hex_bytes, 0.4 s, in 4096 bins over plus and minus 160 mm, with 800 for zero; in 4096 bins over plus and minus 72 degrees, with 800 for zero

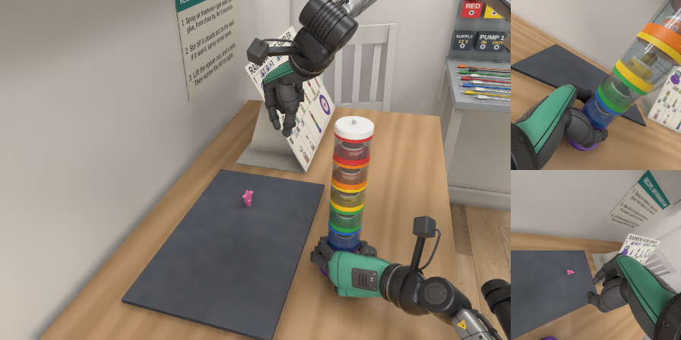R 33 322 662, 1 100 0, -47 0 88, 7, tips 15 30 124, 16 61 125, 6 44 74, -10 40 65, -21 39 59. L 133 520 563, -2 37 93, 100 -1 3, 39, tips 15 -16 124, 24 -68 125, 7 -72 125, -10 -44 55, -22 -42 51. Base. Camera 558, -2 53 85, 100 4 0

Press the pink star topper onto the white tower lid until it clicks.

89BAAAC427F88046DFE1F7FA7EA80E7F782880A8008008008017F880F8027FD80F800800800800800800C01800800800800800800800800800800800800800800800800800800
